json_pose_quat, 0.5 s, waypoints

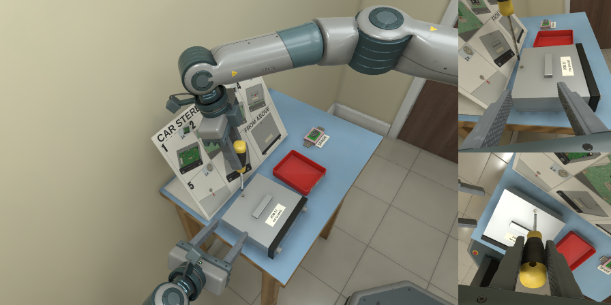R 689 42 225, -21 -10 -97, 35 -94 2, 32. L 639 169 102, 10 -88 -47, -99 -11 0, 70. Base. Camera 406 423 815, 40 -50 -77, -82 -56 -7
{"right": {"position": [0.689, 0.042, 0.225], "rotation": [0.031, 0.977, 0.177, -0.115], "gripper": 0.032}, "left": {"position": [0.639, 0.169, 0.102], "rotation": [0.343, 0.639, -0.572, 0.384], "gripper": 0.070}, "base": [0.000, 0.000, 0.000]}

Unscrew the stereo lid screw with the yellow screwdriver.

{"right": {"position": [0.687, 0.036, 0.226], "rotation": [-0.041, 0.902, -0.415, -0.113], "gripper": 0.023}, "left": {"rotation": [0.342, 0.639, -0.572, 0.384]}}
